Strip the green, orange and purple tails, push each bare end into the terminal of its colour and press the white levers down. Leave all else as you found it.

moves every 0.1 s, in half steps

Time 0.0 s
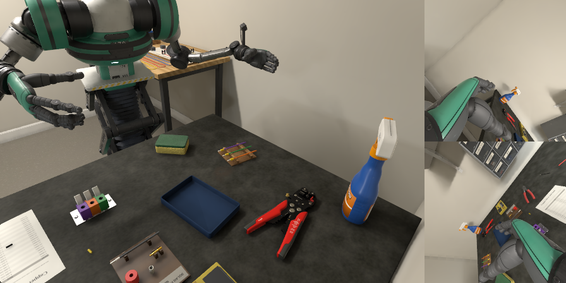C533 R430551377594511533527535410096t515488623i521606624m504606625r487607622l472604602e321577435 L547563491483497402402495517096t515512623i521394624m504394625r487393622l472396602e460586584

hold
Rm500498500
Ri498500500m500481499r500489501l500498501
Ri496500500m500456485r500458494l502476507
Ri495500500m502445462r502437467l506446496
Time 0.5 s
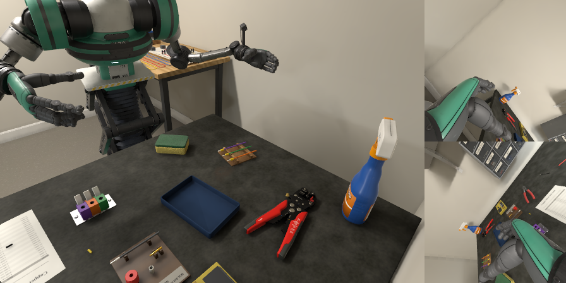C533 R430551377594511533527535410085t515488623i518605624m504571617r487575620l473588608e321577435 L547563491483497402402495517096t515512623i521394624m504394625r487393622l472396602e460586584

Rm502460457r503451448l507440468
Ri498500500m502484470l505463455
Rl501490466
Rm500499494l500500486
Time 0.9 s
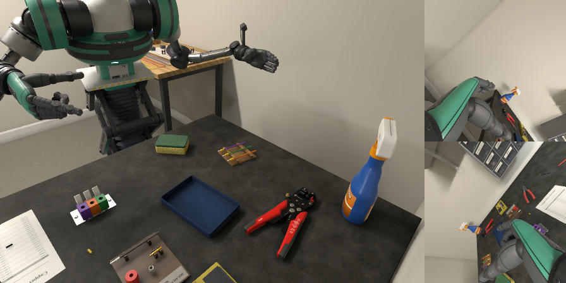C533 R430551378594511533527535410072t515488623i515605624m506544578r490540571l479538564e321577435 L547563491483497402402495517096t515512623i521394624m504394625r487393622l472396602e460586584

Rm500500495r500500495l500501494
hold
Li501500500r500511501l500502501
Li502500500m501500500r500542494l502524507
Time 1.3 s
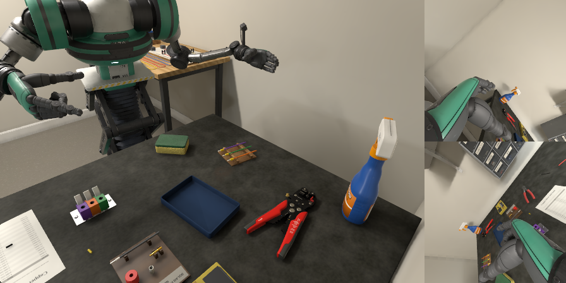C533 R430551378594511533527535410072t515488623i515606624m506544574r490540566l479539560e321577435 L547563491483497402402495517096t515512623i521394624m504394625r487396622l472396603e460586584

Li502500500m502500500r502563467l506554496
Lr503550448l507560468
Ll505537455
Ll501510466
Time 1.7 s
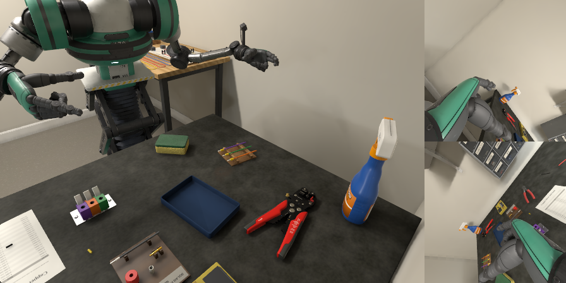C533 R430551378594511533527535410072t515488623i515606624m506544574r490540566l479539560e321577435 L547563491483497402402495517096t515512623i523394624m506394625r490461572l479462570e460586584

Ll500500486
Lr500499495l500499494
B503499496
Lr500500498 B511495486
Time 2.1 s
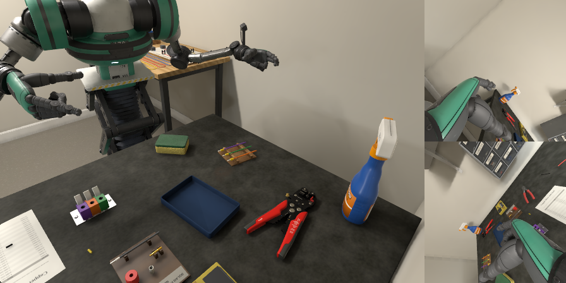C533 R429550377594511532527534410072t515488623i515606624m506544574r490540566l479539560e321577435 L547563490482497402402495518096t515512623i523394624m506394625r490460567l479461560e461586584

Lr500500499 B522490474
B531486464
B535484460
B533485462
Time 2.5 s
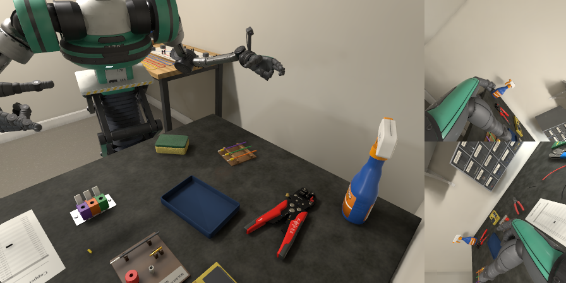C533 R417551360597511522517535408072t515488623i515606624m506544574r490540566l479539560e315577431 L546564461472497404404494528096t515512623i523394624m506394625r490460566l479461560e468586566

B526488469
B516493481
hold
hold
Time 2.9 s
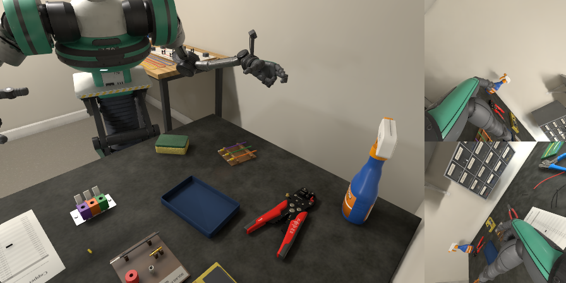C533 R411551353598511518513535407072t515488623i515606624m506544574r490540566l479539560e312577428 L544563448468497405406495532096t515512623i523394624m506394625r490460566l479461560e473586553

hold
hold
hold
hold
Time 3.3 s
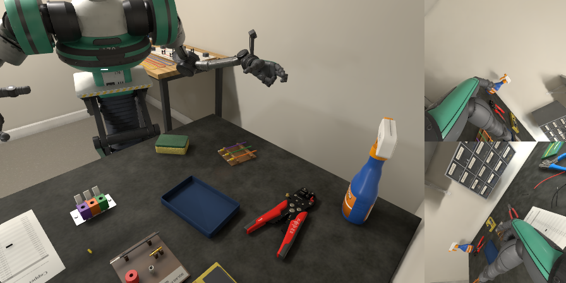C533 R411551354598511518513535407072t515488623i515606624m506544574r490540566l479539560e312577428 L544563449468497405405495532096t515512623i523394624m506394625r490460566l479461560e473586554

R502500500502500498500
R506498503507500493500
R514500503517498484500
R524500502528496475500e516514498
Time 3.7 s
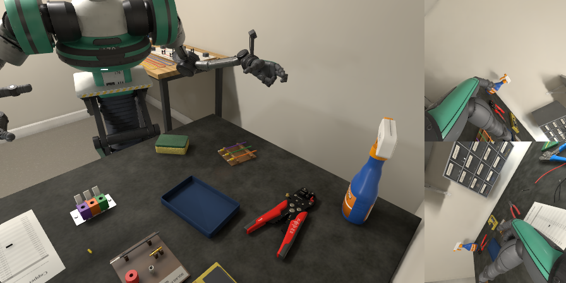C533 R413551355598502519517541410072t515488623i515606624m506544574r490540566l479539560e313578428 L544564449468497405405495532096t515512623i523394624m506394625r490460566l479461560e473586554

R532502501539496466500e522518496
R540500500550496457500e530522497
R548502499561494450500e540530496
R556498499571490445500e550530495
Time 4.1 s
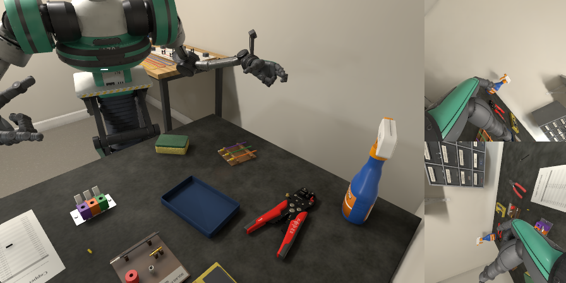C533 R421549354592465517537563432072t515488623i515606624m506544574r490540566l479539560e319582427 L544564448468497405405495532096t515512623i523394624m506394625r490460566l479461560e473586554

R564502496583486440500e558534494
R573502491592484437500e566532494 L500498500
R583512490602480436500e572532493
R596516491612476435500e580530492
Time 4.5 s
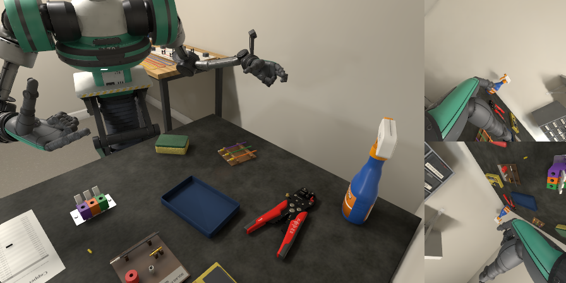C533 R436549351566426488573567486072t515488623i515606624m506544574r490540566l479539560e332589426 L544563448468497405405495532096t515512623i523394624m506394625r490460566l479461560e473585554

R610528497620470436500e586526494
R627536506627464442500e594520493
R647544520633458445500e600512494
R667552540638452451500e606506496
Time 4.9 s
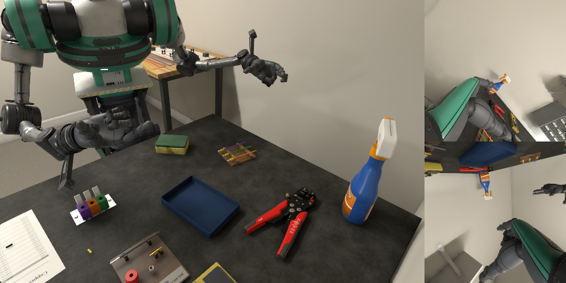C533 R462557351547439436586513550072t515488623i515606624m506544574r490540566l479539560e352593425 L544563448468497405405495532096t515512623i523394624m506394625r490460566l479461560e473586554

R683558567641446460500e608498498
R694560600640442469500e608490500
R698558632639440479500e609480502
R692554658634440489500e605472504
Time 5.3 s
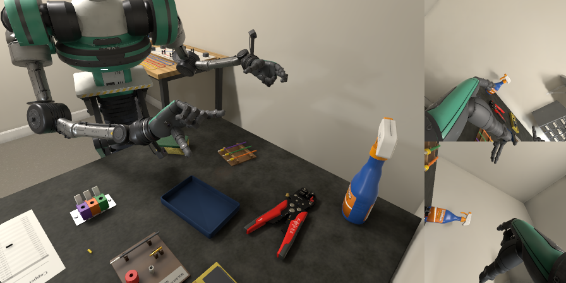C533 R503572373570501428557440555072t515488623i515606624m506544574r490540566l479539560e375592425 L544563448468497405405494532096t515512623i523394624m506394625r490460566l479461560e473585554

R676546678625444502500e601464502
R652540684610448516500
R621538675591454527500
R591536650570464535500
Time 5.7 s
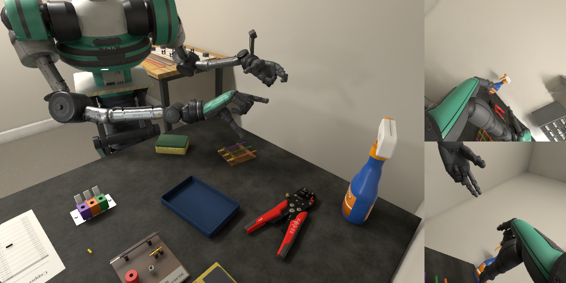C533 R530581407584544469552417523072t515488623i515606624m506544574r490540566l479539560e394583426 L544563449468497405405494532096t515512623i523394624m506394625r490460566l479461560e473586554

R559538617546472544500e556442481
R532536579523476548500e545436470
R508534541503478552500e532432461
R491528507487480550500e524428456
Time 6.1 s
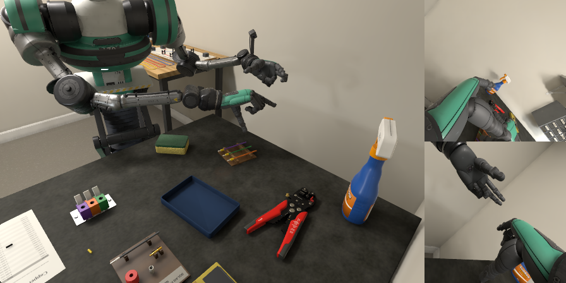C533 R538590426568573494573434517072t515488623i515606624m506544574r490540566l479539560e404571422 L544563449468497405405495532096t515512623i523394624m506394625r490460566l479461560e473585554

R476524484478482546500
R469516469474482543500
R462506463476482541500e509432463
R460498464477482536500e507434467
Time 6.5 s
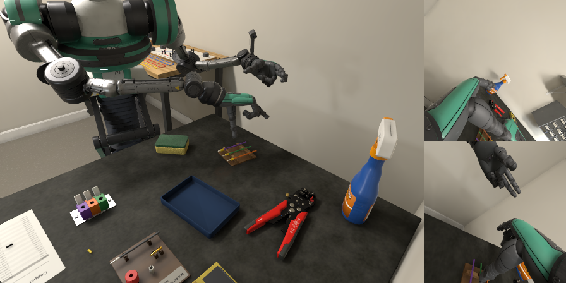C533 R530595420541590486586467538072t515488623i515606624m506544574r490540566l479539560e407558414 L544563448468497405406495532096t515512623i523394624m506394625r490460566l479461560e473586554

R463494465481484532500e504442476
R467492473484484526500e504452482
R470490477488488521500e503460486
R474492480492490517500e501470490
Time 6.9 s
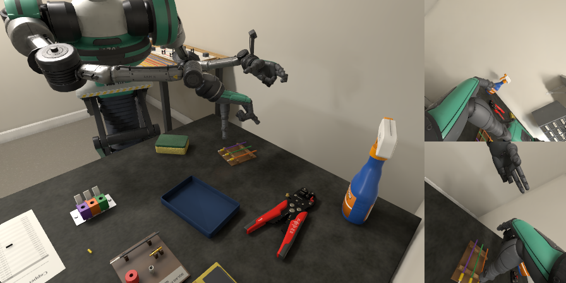C533 R524594414528594480586485548072t515488623i515606624m506544574r490540566l479539560e407548409 L544564448468497405405494532096t515512623i523394624m506394625r490460566l479461560e473586554

R483492486493492513500e500478496
R489494491e502486496
hold
hold
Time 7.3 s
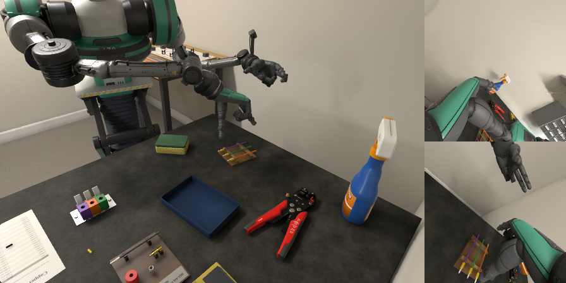C533 R521593412523595478585491552072t515488623i515606624m506544574r490540566l479539560e407544408 L544563448468497405405495532096t515512623i523394624m506394625r490460566l479461560e473586554

hold
hold
hold
R500500502
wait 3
R494518499500500502500t500504501i500496501
R487538495500502502500t500510501i500491501
R485552493t500511501i500489501
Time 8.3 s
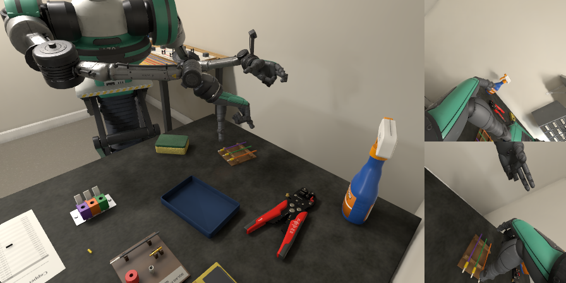C533 R521595412522595478585492552068t515490624i515603625m506544574r490540566l479539560e407546408 L544563449468497405406495532096t515512623i523394624m506394625r490460566l479461560e473586554

R487550493500502500500t500512500
R491540495t500505500i500494500
R496532498t500501500i500498500
R498528500t500506501i500492501r500500499l500500499
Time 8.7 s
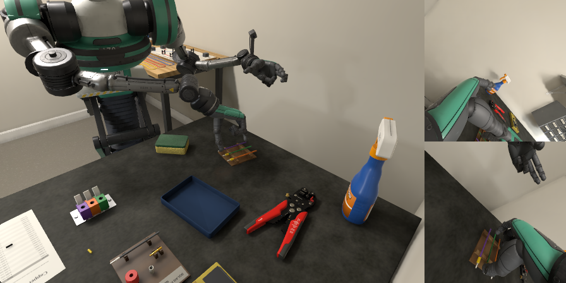C533 R518605411522595477586492551051t515502624i515591625m506544574r490540566l479539560e405550408 L544563448468497405405495532096t515512623i523394624m506394625r490460566l479461560e473586554

R500526500t500501500i500498500r500501500
R500516500t500507500i500493500r500500499
Rt500499500i500502500r500500501
Rl500500501
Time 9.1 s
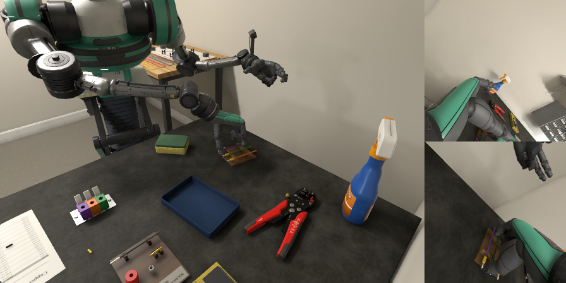C533 R518609411522595477586492550043t515507625i515586626m506544574r490540566l478539559e405552409 L544563448468497405405495532096t515512623i523394624m506394625r490460566l479461560e473586554

Rt500501500i500497500
Ri500496500
Rr500500499
Rt500503500i500496500
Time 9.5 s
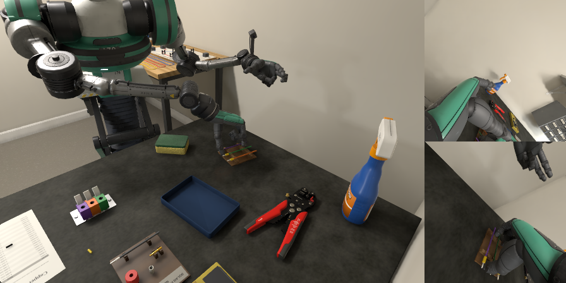C533 R518609411522595477586492551042t515508625i515584626m506544574r490540566l478539560e405552409 L544563448468497405406495532096t515512623i523394624m506394625r490460566l479461560e473586554

Rt500503500
Rt500503500i500496500
Rt500503500i500501500
Rt500503500
Rt500503500
Rt500503500
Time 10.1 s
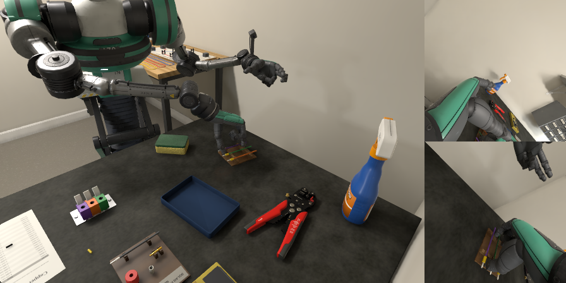C533 R518609411522595477586492551036t515512625i515583626m506544574r490540566l478539560e405552409 L544563448468497405405495532096t515512623i523394624m506394625r490460566l479461560e473586554

Rt500503500
Rt500504500
hold
Rt500504500
Rt500503500i500496500l501500499
Rt500509498i500490499m500500498r500501498l501500498
Rt501515497i501483498m500500497r500500497l501500497
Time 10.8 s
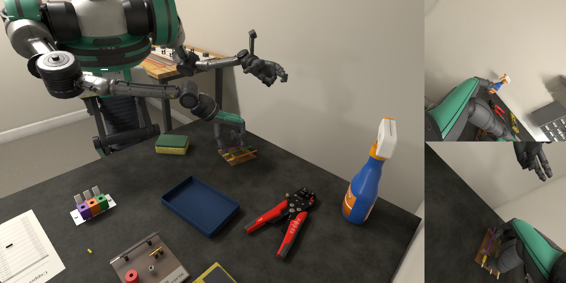C533 R518609411522595477586492550028t515519624i515579625m506544573r490540565l479539559e405552409 L544563448468497405406495532096t515512623i523394624m506394625r490460566l479461560e473586554

Rt501515497i502484498m500500497r500500497
Rt501517497i502483498m500500497r500500497l501500497
Ri502483497m500500497r500500497
R500500500t501517497m500500497r500500497l500500498
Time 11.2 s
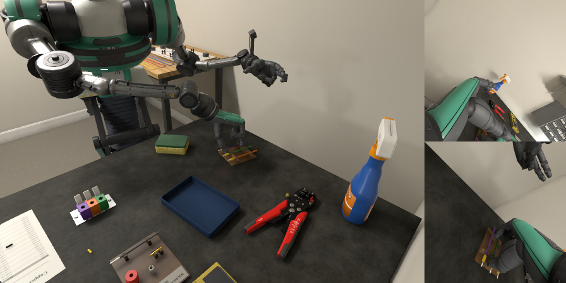C533 R518608411522595477586492550026t515520624i515578625m506544569r491540561l480539556e405552409 L544563448468497405406495532096t515512623i523394624m506394625r490460566l479461560e473586554

R500490500m500500497r500500497l500500498
R500478500
R500464500t501516496i501483497m500500497r499501498l500501498
R500454500t500510498i500492499m500500497r499501498l500501498e499472488
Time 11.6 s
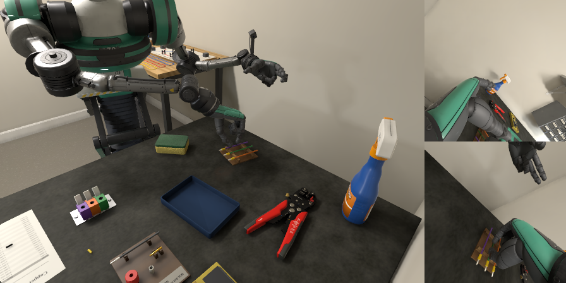C533 R518603411522595477586492551000t516537621i517561622m506544565r490540558l479540553e405551408 L544563448468497405405494532096t515512623i523394624m506394625r490460566l479461560e473586554

R500450500t499489503i498509503m501500500r500501501l500501500
R500468500t499492504i498505503m500499510r500500508l500499507
R500488500t499495503i499502502
Rt500503501
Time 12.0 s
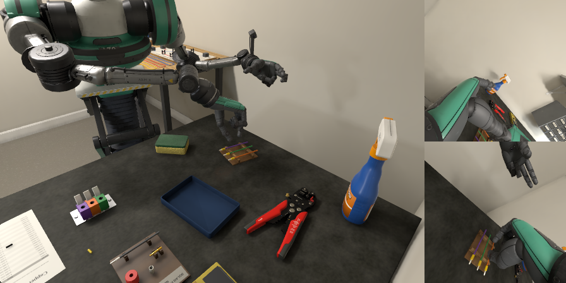C533 R518598411522595477586492550007t515531624i515565625m506543574r490540565l478539559e405547407 L544563449468497405406495532096t515512623i523394624m506394625r490460566l479461560e473585554

R500500500t500506500i500495500m500501502r500500502
Rt500506500i500495500
Rt500505500i501495500
Rt500504500i501495500
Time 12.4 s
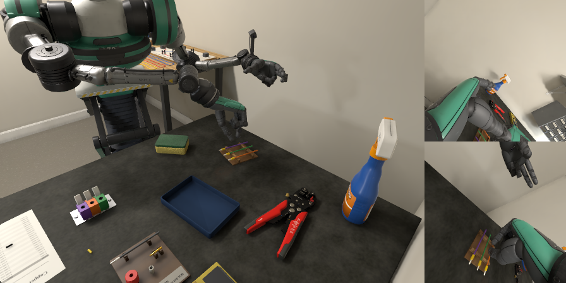C533 R518598411522595477586492551000t515538624i516559625m506544574r490540566l478539559e405547407 L544563448468497405405495532096t515512623i523394624m506394625r490460566l479461560e473585554

Rt500504500i501495500
Rt500504500i500495500
R500502500498502500500t500493500i499505500
R504504502496504502500t500486500i499512500
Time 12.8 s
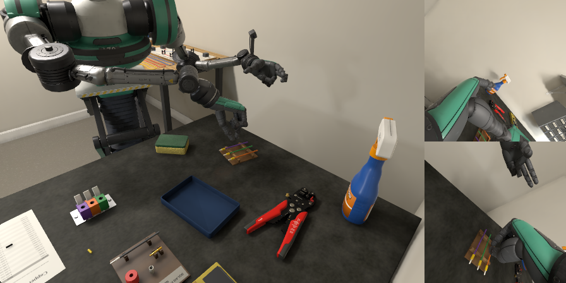C533 R518599411522595476586493550000t515537625i516558626m506544575r490540566l478539559e405547407 L544563448468497405405495532096t515512623i523394624m506394625r490460566l479461560e473585554

R506508503494506505500t500481500i499517500
R506510503493506507500t499481500i499518500
R506512501492508505500t500481500i500518500
R506512503494506505500t500482500i500517500
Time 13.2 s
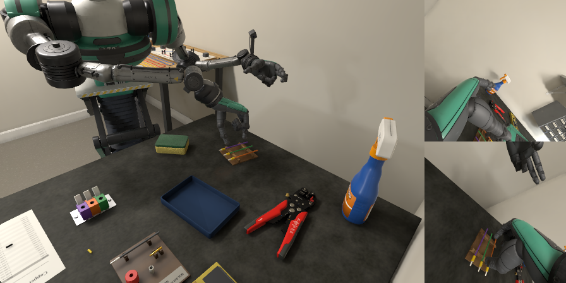C533 R520601411517594471589498546034t515513625i515581626m506544575r490540566l478539559e408545409 L544563449468497405405495532096t515512623i523394624m506394625r490460566l479461560e473585554

R502514502496504504500
R500514502
R500518500
R500520500
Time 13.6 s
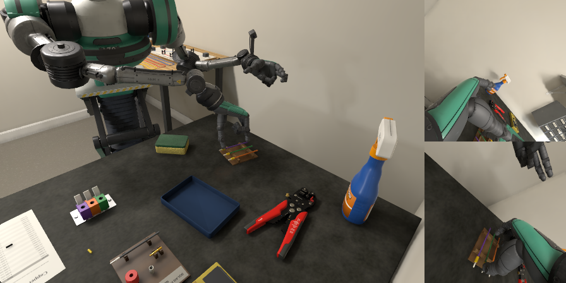C533 R520604412515594470589500545047t515504625i515589626m506544575r490540566l478539559e409546411 L544563448468497405405495532096t515512623i523394624m506394625r490460566l479461560e473585554

R500522500
R500522500
R500522500
R498522500
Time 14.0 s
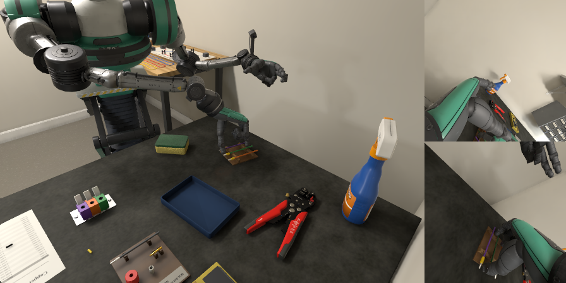C533 R520609412515594470589500545047t515504625i515589626m506544575r490540566l478539559e410549412 L544563448468497405405495532096t515512623i523394624m506394625r490460566l479461560e473585554

R498518500
hold
Ri500501500
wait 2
Rt500503500i501496500
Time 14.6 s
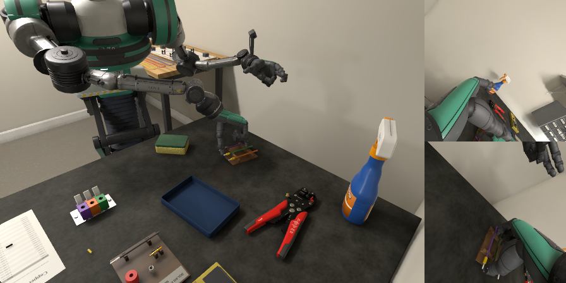C533 R520610412516594470589499545047t515504625i514589626m506544575r490540566l478539559e409550412 L544563449468497405405495532096t515512623i523394624m506394625r490460566l479461560e473585554

R500502500
Rt500503500
R500502498t500503500i501495500
Rt500503500
Rt500503500i500495500
